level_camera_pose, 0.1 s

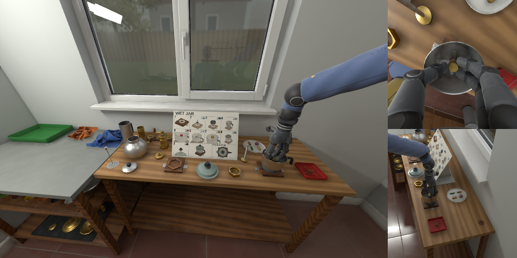R 430 483 538, 0 100 -1, 93 0 36, 16, tips 0 -20 177, 15 19 179, -15 19 179. Base. Camera 577, 0 49 87, 100 0 0
R608621384500600499593500536016t500500500i500500500m500500500 B500500500

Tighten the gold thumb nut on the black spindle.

R607621385500600499600500507000t500536479i500471485m500470485
